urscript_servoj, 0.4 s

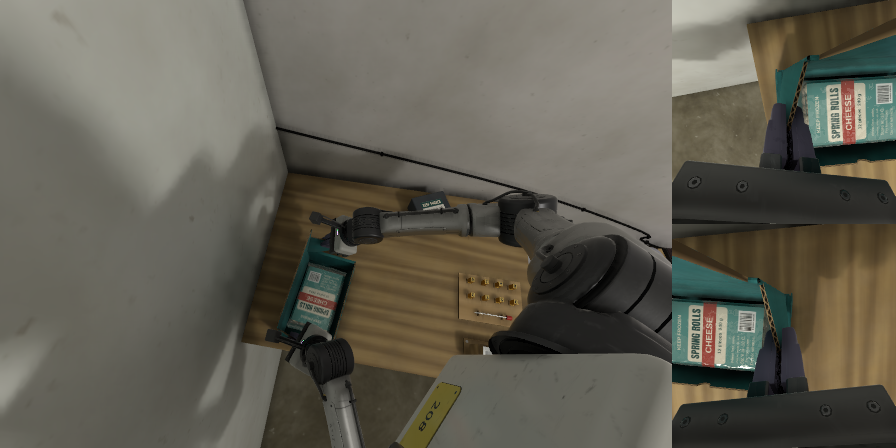R joints 2 46 -40 105 32 -43 3, 409 -250 194, 46 32 -83, 61 -79 4, 2. L joints -19 -8 -39 103 -45 -71 51, 297 -6 195, 54 15 -83, 21 -98 -4, 2. Torso joints 673. Base. Head -49 66. Camera 199 -45 980, 27 -31 -91, -75 -66 0
servoj([0.0416, 0.7957, -0.6932, 1.8308, 0.5646, -0.7421, 0.0508]) # right
rq_move(249) # right
servoj([-0.3347, -0.1326, -0.6804, 1.7967, -0.7866, -1.2363, 0.8854]) # left
rq_move(249) # left
set_torso([0.673])
set_base([0.000, 0.000, 0.0000])
set_head([-0.8508, 1.1512])

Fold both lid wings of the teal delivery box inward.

servoj([-0.1416, 0.6468, -0.5182, 1.8708, 0.2824, -0.7362, 0.3280]) # right
rq_move(255) # right
servoj([-0.2579, -0.1513, -0.7896, 1.6585, -0.9372, -1.3657, 1.3174]) # left
rq_move(254) # left
set_base([0.000, 0.000, 0.0002])
